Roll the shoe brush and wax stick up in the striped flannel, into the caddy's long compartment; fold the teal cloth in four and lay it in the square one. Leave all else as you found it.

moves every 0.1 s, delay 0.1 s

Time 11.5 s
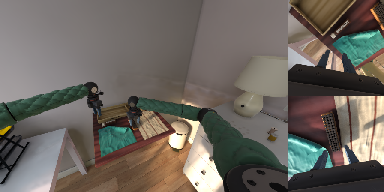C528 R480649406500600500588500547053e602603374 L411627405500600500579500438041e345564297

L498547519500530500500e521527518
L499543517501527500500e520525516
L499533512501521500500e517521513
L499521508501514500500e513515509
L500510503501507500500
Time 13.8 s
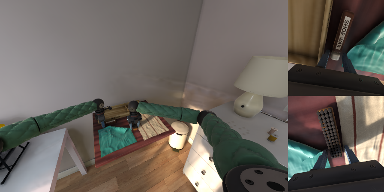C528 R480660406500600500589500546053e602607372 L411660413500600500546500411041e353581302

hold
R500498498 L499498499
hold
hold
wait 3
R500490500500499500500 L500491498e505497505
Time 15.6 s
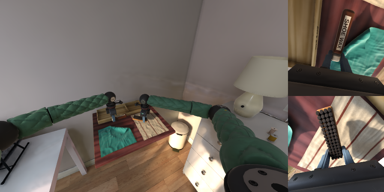C528 R504654426500600500515500599037e618593368 L441645413500600499544499410025e367574314

R531500525501465500500 L556501500
R529503523501468500500 L558501500
R524507519500473500500 L558502500500501499500e545508523
R514509510500485500500 L556501500e546506522
R504509502501495500500 L556501500e547507520
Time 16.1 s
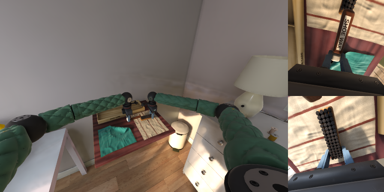C528 R519657438500600500460500592037e623590366 L472646414500600500543500410025e386575325

R499506498 L552506500501501500500e547510518
L544511502
L528520503
L509526503
L499522502
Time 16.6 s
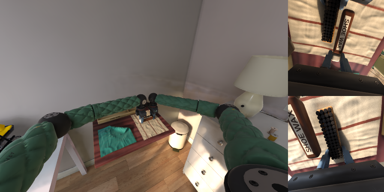C528 R519659438500600500458500591037e622590366 L494654416500600500542500409025e401581330

R499498499499499500513 L498514500500500500513
L499505499
R500497498500500500500
R500497498 L500497499
hold
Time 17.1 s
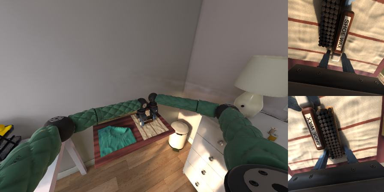C528 R519659438500600500458500591050e623590366 L494660416500600500542500409038e403584330

hold
hold
R500498499
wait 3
R499491499 L500489499
R499483500500500500497 L499480500500500500496e505492502
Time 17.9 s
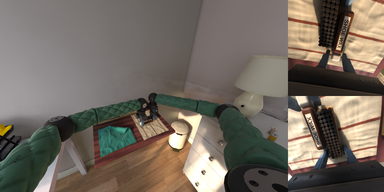C528 R519659438500600500458500591050e623590366 L493659416500600500542500409038e402583330

R499473504 L494471505e506488504
R498469512 L488469513e506488503
R495480526501500500494 L478481525e511495504
R493495539500499500487 L471496534500499499496e516501505
R493503545 L468504539e522505506
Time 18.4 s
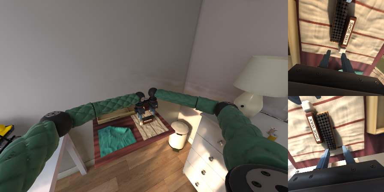C528 R518649447500600500458500591034e616588371 L486648425500600500542500409030e403577332

R494505543501500500496 L468504538e526504507
R495511535 L471508534
R497517524 L476513527
R498520512 L486519515
R499517503 L495521504
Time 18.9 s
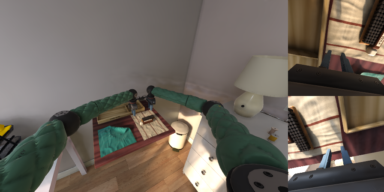C528 R516656465500600500457500590030e605591375 L472654443501600499543499410030e412580332

R500513499 L500517498
R500508498500500500487 L500510497501499501487
R500504497 L500505497
R500502496500500499490e491502503 L500501496500500500490
R501502496500500499491 L501501496500500500490
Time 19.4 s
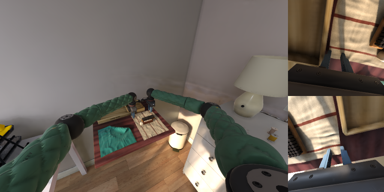C528 R516661466500600500457500590017e604593375 L472661444500600500543500410017e413583332

R501502496500500500492 L501501496500500500491
R502502495500500500491 L502501495500500500490
R502502495500500500495 L501501495500500500495
L501501496
L500501497500500499495
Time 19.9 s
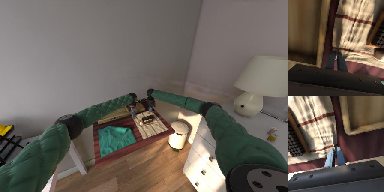C528 R516661465500600500457500590007e606593375 L472661443500600500543500410010e412583332

hold
hold
hold
hold
R502495494502500501500 L502495495502500501500
R504487489505500502500 L503487492505500503500
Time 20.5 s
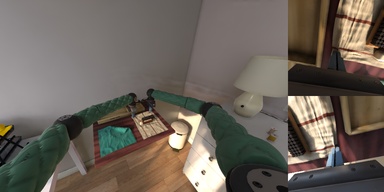C528 R517661464499600501457499590002e607592374 L473661442500600501543501410002e410583332

R508475483510500504500 L505474487509500505500e486483499
R510465477513500506500 L508465480513500506500
R513464470515500507500 L512464472515500506500
R515472465515500508500 L515472466515500507500
R515487465514500507500 L515487466514500507500
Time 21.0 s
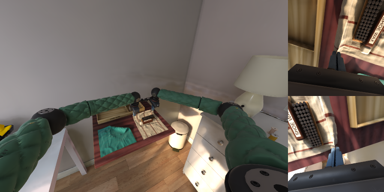C528 R522646451489596525459473587002e630586362 L478646430489596525542527413002e394570329

R516499467514500507500 L516499466514500506500
R513510470513499506500 L514510470513500506500e500499500
R511516474511499506500 L510516475511500505500
R508515480508500505500 L508516479509500504500
R506512484506500503528 L506512483506500503528
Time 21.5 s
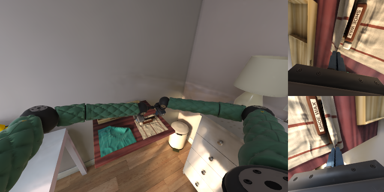C528 R529651437479587545463450578002e647582347 L484651416479587546538550422002e391569328

R504505489504500501500 L504505490503500502500
R503501493 L502501494
L501499496
hold
hold
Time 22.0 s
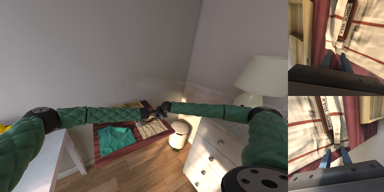C528 R530653434478585548463447576030e650581345 L486653413478585548537553424030e391570328

hold
hold
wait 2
R500498497 L500498498
R503497491497500499500 L503497492497500499500
R507496484492500497500 L506496484493500497500
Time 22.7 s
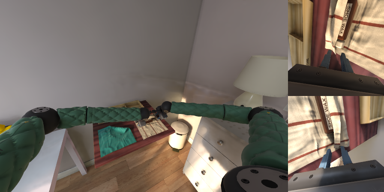C528 R531653433479586547463449577030e650581345 L486653412478586546537551423030e391570328

R512494473487500494500 L511494473487501494500
R516494463482501492500e501491501 L516494464482501492500e500510499
R520495458479501491500 L520496458479501490500e501513499
R521497457478501490500 L521499456478501490500e503518499
R519504460480500491500 L518505460480500491500
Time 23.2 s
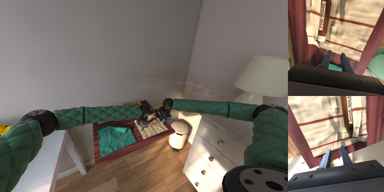C528 R540651414492598517459481589030e653575343 L495651394492598517541518411030e389574327

R516510465483500492500 L516510466483500492500
R510518478489501495500 L509518479490500495500
R503521492 L503520493
R500517498499500499500 L500517498499500500500
R499510499500500499487 L499510499500500500486
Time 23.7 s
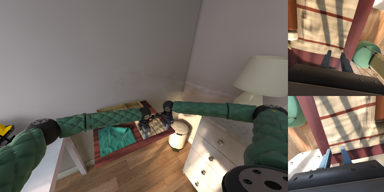C528 R544660405499600500459500591030e652578343 L499660385500600500542500409030e389584325

R499504499 L499504499
R499502500500500500490 L498501501500500500490
R499502502500500500491 L498501502500500500492
R498502503500500500492 L498501503500500500492
R498502503500500500495 L498501503500500500492
